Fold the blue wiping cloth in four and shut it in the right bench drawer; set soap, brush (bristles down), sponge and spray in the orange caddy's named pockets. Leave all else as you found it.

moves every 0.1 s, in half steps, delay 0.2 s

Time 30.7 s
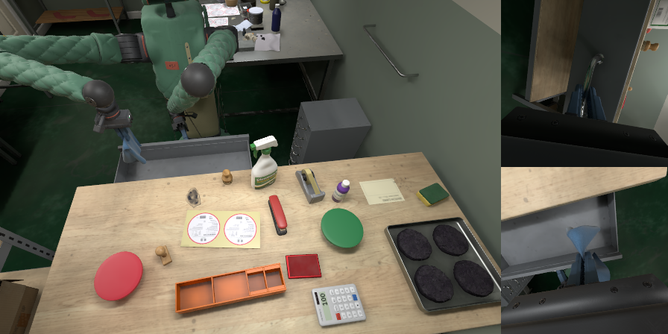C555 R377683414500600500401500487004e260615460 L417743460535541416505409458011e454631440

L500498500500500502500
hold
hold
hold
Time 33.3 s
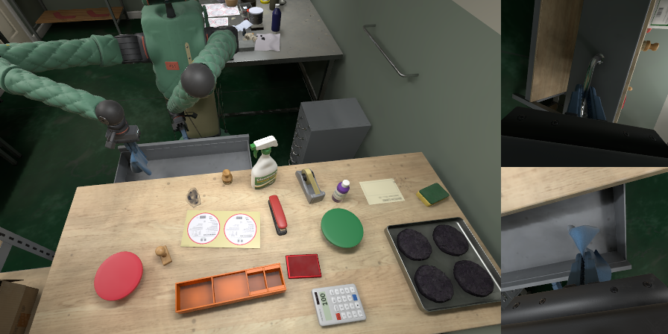C555 R377708414500600500401500487004e261625454 L417743460535541416505409458011e454631440

R520580504497500516500e559520447
R534564505494500527500e593500430
R543550508495500534500e619490424
R545542508494500538500e631488426
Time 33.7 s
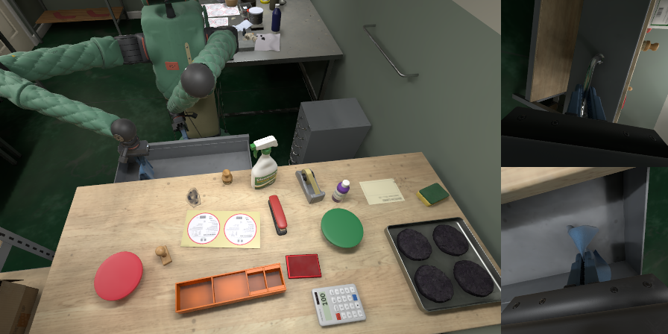C555 R378726414495600500401495487004e268629447 L417743460535541416505409458011e454631440

R543538508494500538500e634494433
R543536508496500538500e639500438
R543534508496500536500e639506447
R545534508494500538500
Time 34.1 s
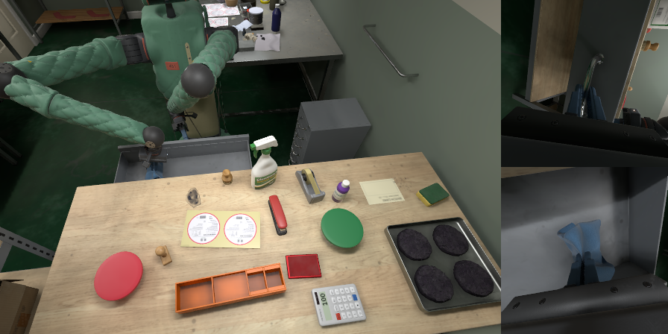C555 R388738415465594495407465488004e301626430 L417743460535541416505409458011e453631440

R545534508494500538500
R543532508494500536500
R537528508495500530500
R531520507497500524500
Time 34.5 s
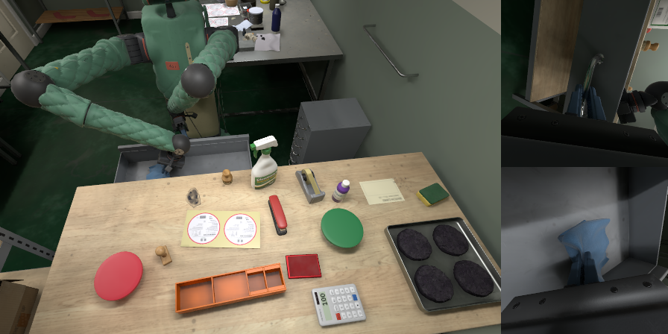C555 R398746416441580492420440490004e331629421 L417743460535541416505409458011e453631440

R520510504499500514500
hold
hold
R500498502
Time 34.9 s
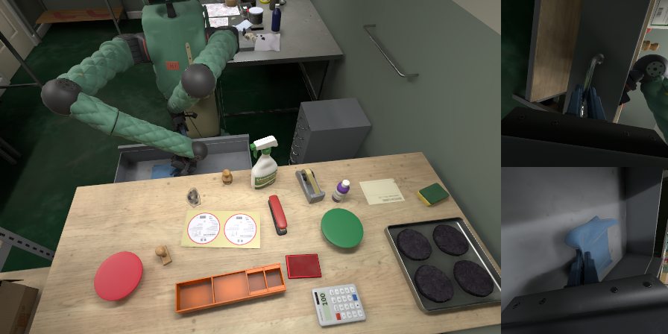C555 R403750417430571491430429491004e343632420 L417743460535541416505409458011e453631440

hold
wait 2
R500498502
hold
hold
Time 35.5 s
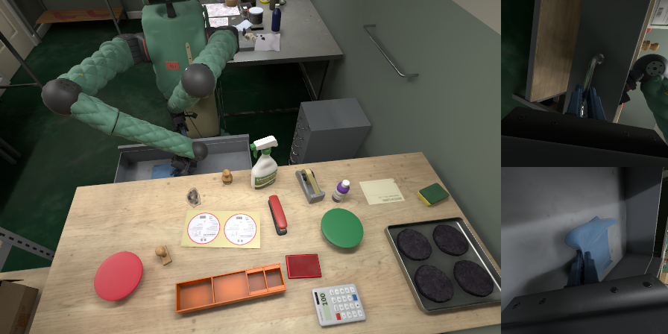C555 R403750417430571491429430491004e343632420 L417743460535541416505409458011e453631440

hold
R502498502500500502532
hold
hold
hold
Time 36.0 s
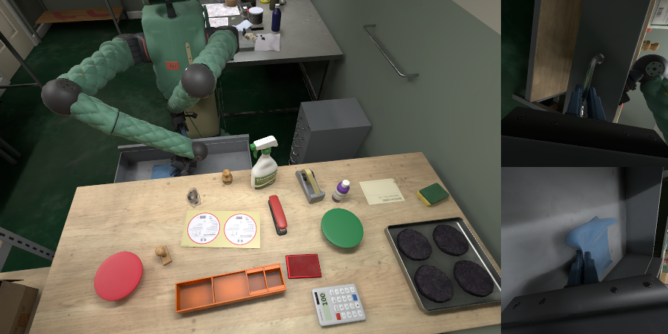C555 R403750417430571491430429491004e343632420 L417743460535541416505409458011e453631440

hold
hold
R512492503
R527478506
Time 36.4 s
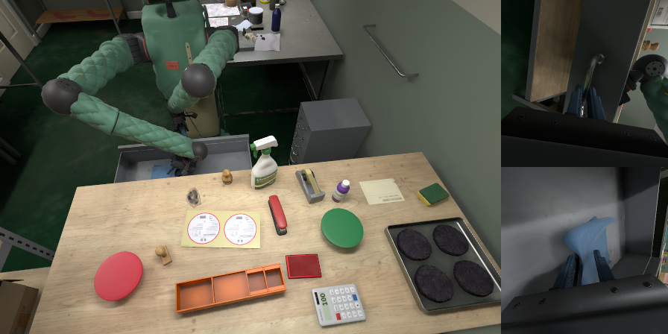C555 R402750417429570491430429491034e344631420 L417743460535541416505409458011e453631440

R537456508499500496500e513480505
R535438508500500490500e496468509
R521426507502500482500
R502420502504500474500
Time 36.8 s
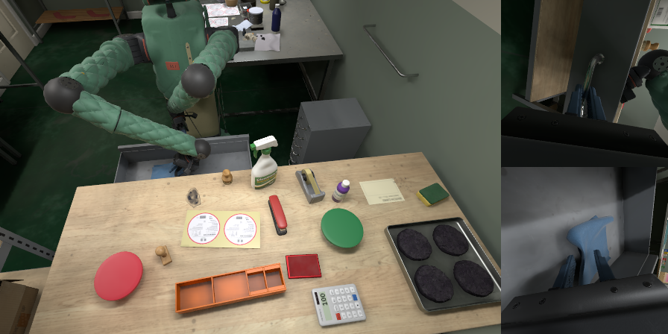C555 R407746417430571491429430491036e346629420 L417743460535541416505409458011e453631440

R490414500505500468500
R486412499505500466500e392468527
R486412499503500466500
R487412501503500466500
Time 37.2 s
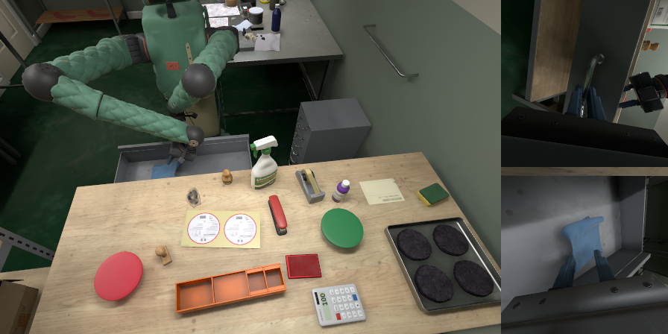C555 R409729418444583493418444490036e331620424 L417743460535541416505409458011e453631440

R489420502505500470500
R492430500504500474500e422496528
R496452499502500482500
R500476502
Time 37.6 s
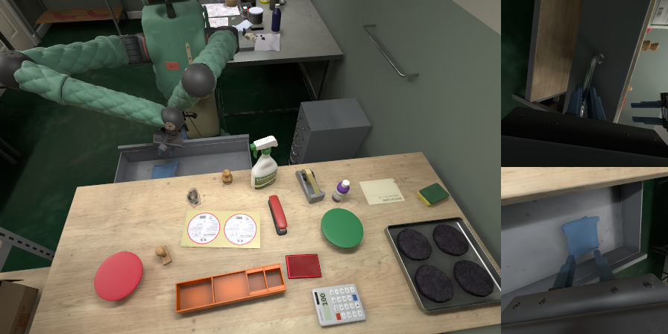C555 R405711418467594495407466488036e307614432 L417743460535541416505409458011e454631440

hold
hold
hold
R479486504501500496500 L504500474
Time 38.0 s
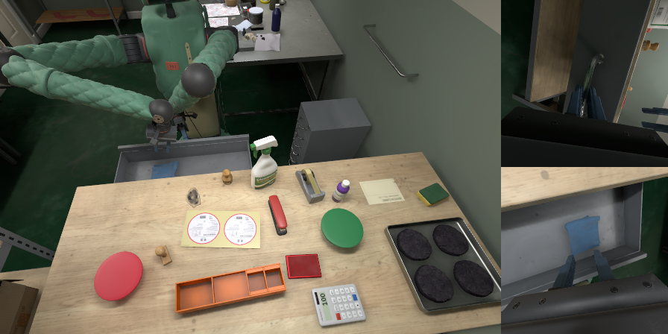C555 R405705417474597496404474488036e300613435 L417743460535541416505409458011e454631440

R454472504502500492500 L506500444
R430458503502502490500e409508541 L508500418
R420452503503500488500e399510551 L510500406
R414450501501500488500e391516560 L512500398
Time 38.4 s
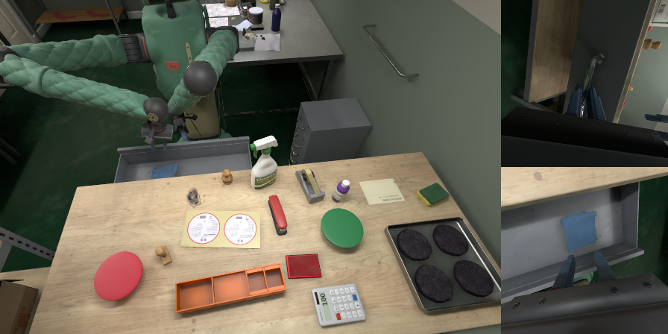C555 R400702418477597497404477488036e293613438 L418743454535541416504409458011e457628441

R410446501501500486500e391522568 L513500396
R411446503503500486500e397528569 L512500398
R413446503503500488500e405530569 L512500400
R413448505503500488500e410534572 L513498396
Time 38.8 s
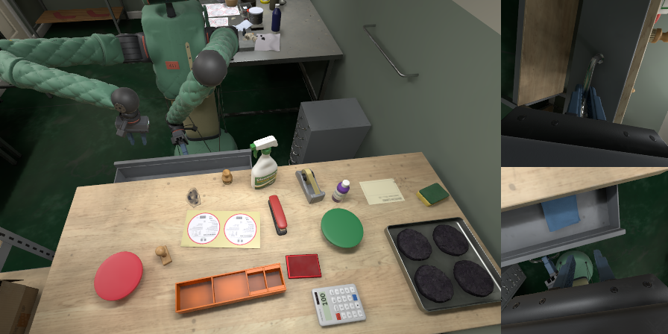C555 R379690418488599498402488487036e264617456 L421743431535541415504409458011e468619443

R417450504503500488500e423534569 L514498401
R430456503502500490500 L513498403
R446464502499500494500 L513498403
R473480502500500498500 L511498412e547532492
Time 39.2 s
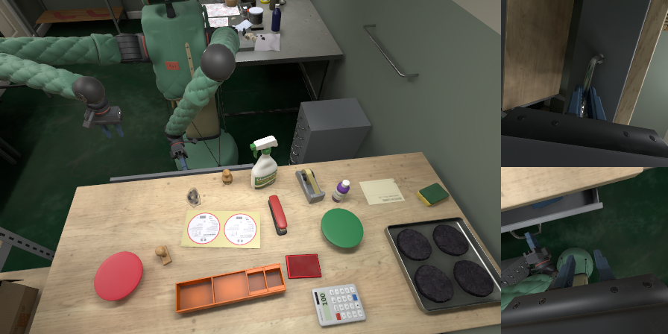C555 R362681418497600500401497487036e249622469 L423743412535541416504409458011e473616444

L510498426e554542489
L508498444e530530492
L506498464
L501498478
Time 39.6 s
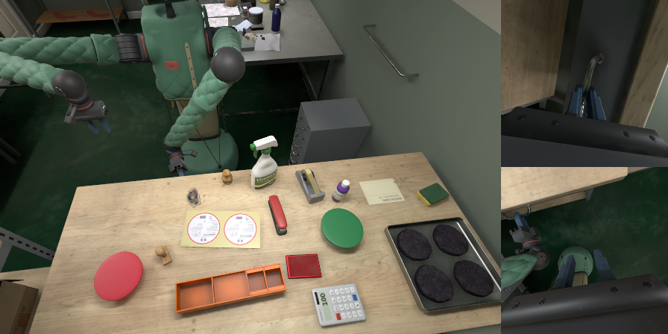C555 R355677418500600500401500487036e243625475 L426743391535541416504409458011e483620444

L501498484
hold
L500498498
hold
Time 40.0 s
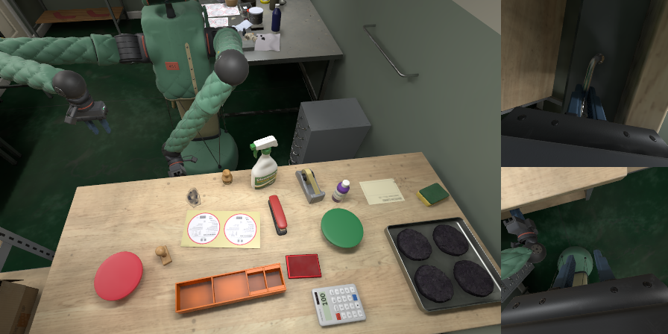C555 R355677418500600500401500487036e243625475 L427743385535541416504409458011e484621444

hold
L500498498500500502540
L500498498500500502540
L500498498500500502540
L502498502500500502526
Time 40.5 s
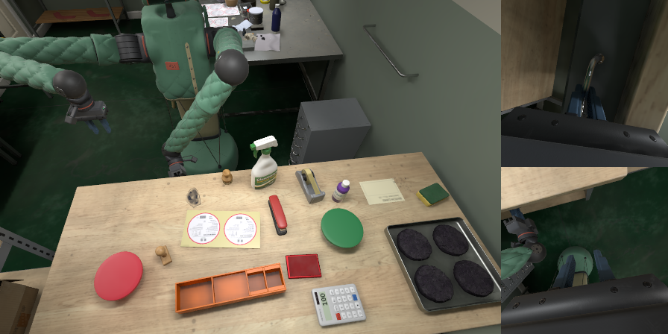C555 R355677418500600500401500487036e243625475 L427743385535541416505409458019e484621444

hold
hold
hold
hold
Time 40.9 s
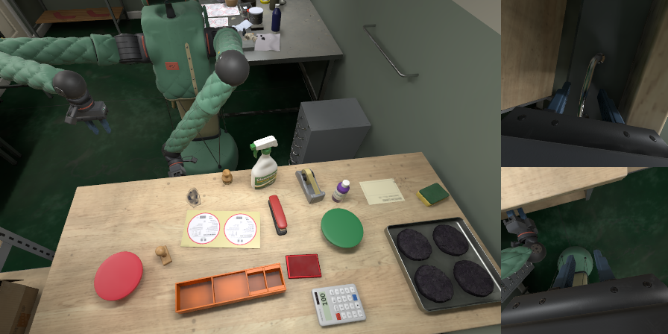C555 R355677418500600500401500487036e243625475 L427743385535541416505409458056e485621444

L497492514
L488482534
L480468555502500500500
L475454566504500499500e486470509
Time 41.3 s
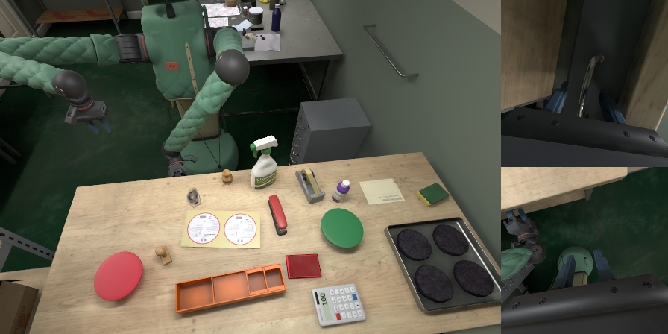C555 R355677418500600500401500487036e243625475 L426743387535541416505409458056e485621444

L480436561510500500500e498450520
L488416546518498502500e524434532
L495402534524498503500e546424543
L497400530528500504500e551426548
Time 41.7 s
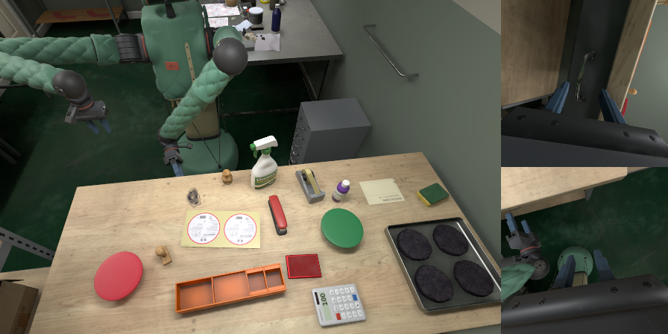C555 R355677418500600500401500487036e243625475 L421732399534546418505412453056e484612447

L500398529528500504500e556430551
L504398528528502504500e560436554
L521402527528506502500
L547410527526510502500
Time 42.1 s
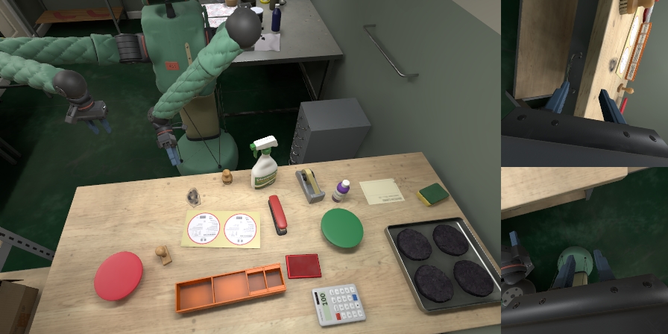C555 R355677418500600500401500487036e243625475 L421708406533564430508424435056e498591461

L570426526524514501500
L589442524524518503500e623484574
L597456524524520503500e624498577
L599470524522520501500e619512571
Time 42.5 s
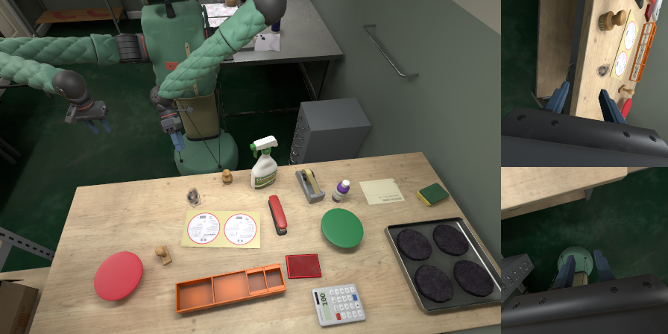C555 R355677418500600500401500487036e243625475 L431694411527575439502436423056e515584473

L601478524520520500500e615524573
L603482527520520500500e612530576
L603484527520518500500e604536576
L605484527522518501500e598542577
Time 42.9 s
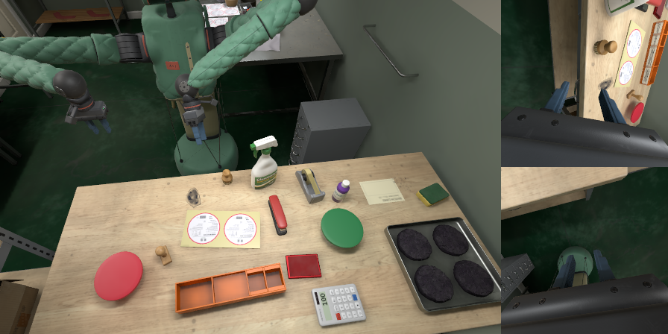C555 R355677418500600500401500487036e242625475 L455687416516585450488451414056e548586496

L605484527522520501500e589546577
L605484527520520500500e582548575
L605484527520520500500e585570568
L607482528522520501500e591606559
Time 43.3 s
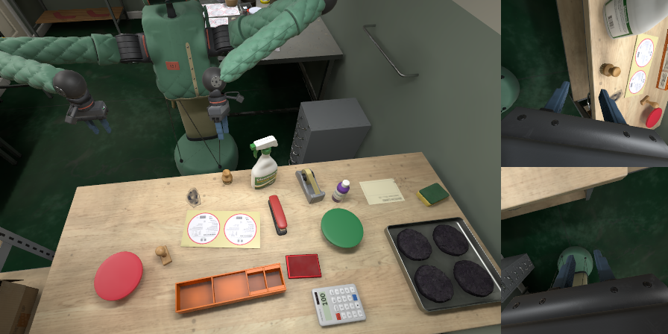C555 R355677418500600500401500487036e242626475 L478684422509592462476465410056e569595516

L605484527522518501500e579608552
L609486528522518501500e556580553
L607482528521520498500e539550554
L604478529521520498500e530538550
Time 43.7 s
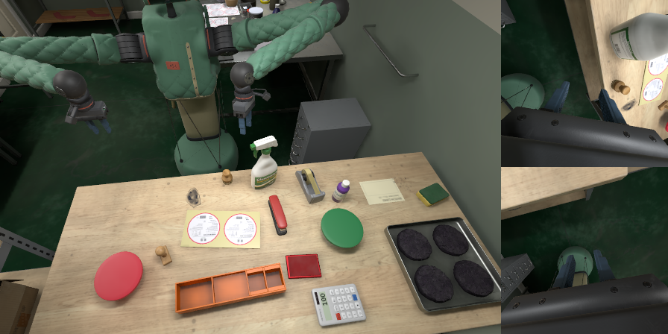C555 R355677418500600500401500487036e242626475 L501681427503597477463479410056e587615531

L602478529521520498500e523534542
L599478526520518500500e517528533
L593478525520516500500e513522525
L573480520516514500500e507512514
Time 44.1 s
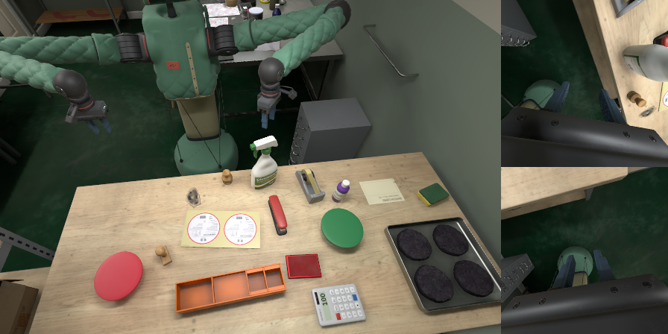C555 R355677418500600500401500487036e242626475 L520678433500599490451491414056e592622541

L550486513511510498500
L521490507
hold
L496496501500500498500
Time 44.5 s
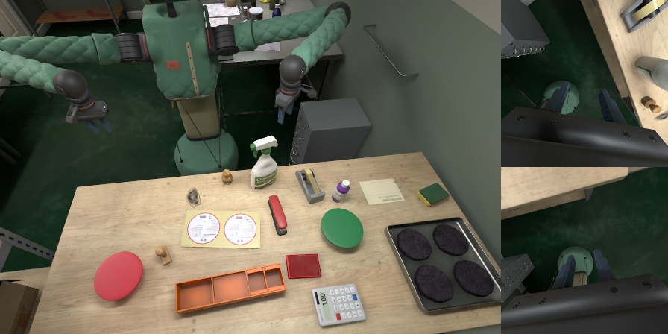C555 R355677418500600500401500487036e242625475 L535675436499600499443499418056e595626548

hold
hold
hold
L498496502
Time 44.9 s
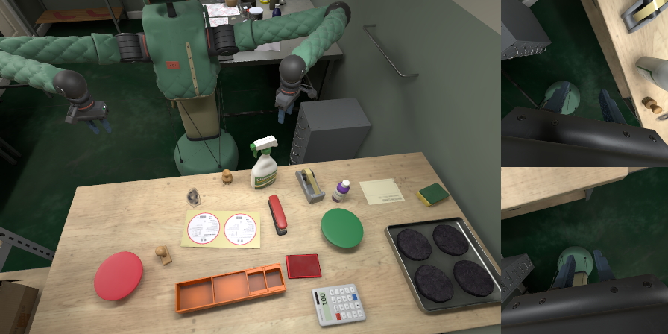C555 R355677418500600500401500487036e242625475 L534675436500600500443500418056e595626547

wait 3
B501500500
B504502500
L498498502 B508504500
B512507500
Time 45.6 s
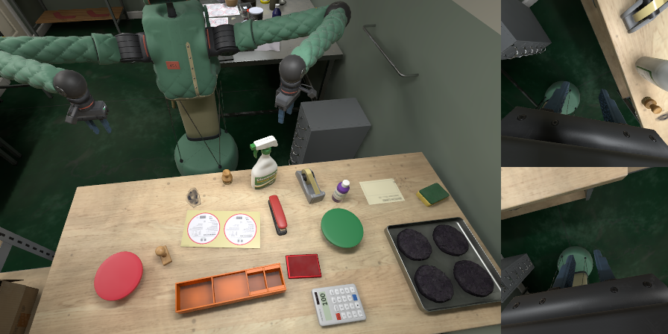C555 R355676418500600500401500487036e243625474 L534674436500600500443500418056e596626546

B517509500
B521511500
B525512500
B529514500
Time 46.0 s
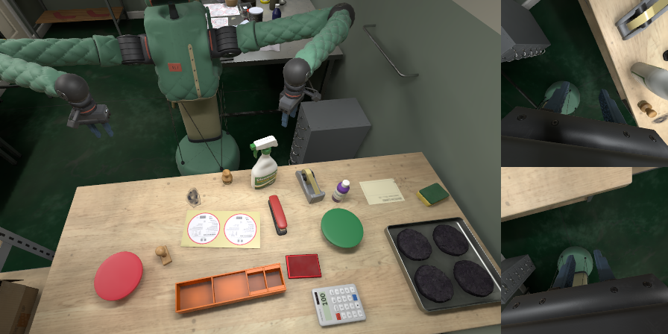C555 R360677411500600500401500487036e248625468 L539675429500600500443500418056e600626540

B532516501
B534518501
B537519500
B539520500
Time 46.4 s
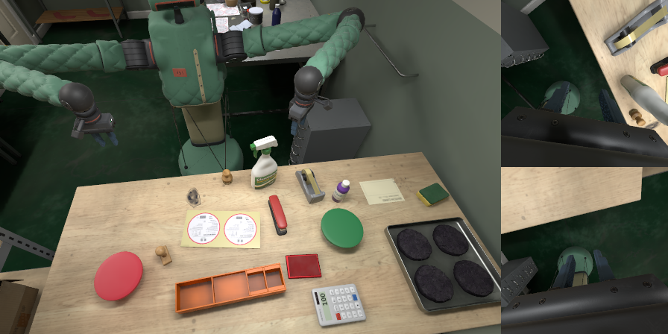C555 R369677399500600500401500487036e257625456 L548675417500600500443500418056e609626528

B539520501
B541521500
B542521500
B540520501
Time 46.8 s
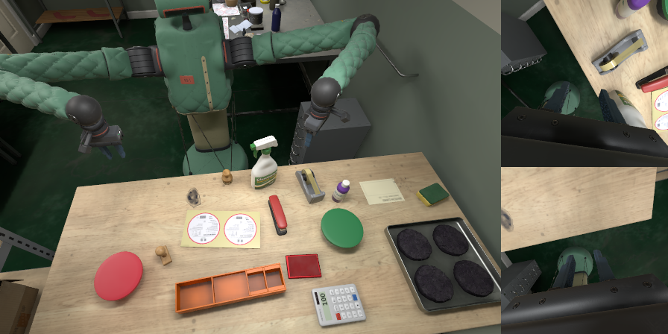C555 R379677386500600500401500487036e265625444 L558675404500600500443500418056e617626517

B540520501
B539520500
B537519500
B535518500
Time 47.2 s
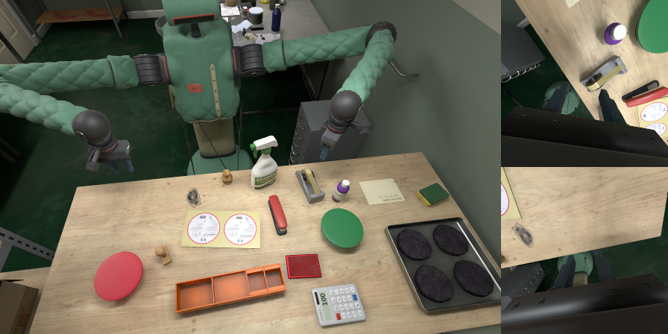C555 R392677368500600500401500487036e279625425 L571675386500600500443500418056e632626498

B532516500
B530515500
B526513501
B522511501
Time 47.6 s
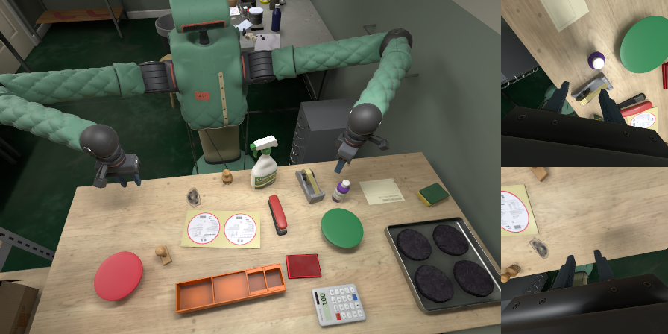C555 R401677357500600500401500487036e287625415 L580675375500600500443500418056e639626488

B518509500
B514507500
B509505500
B504503500
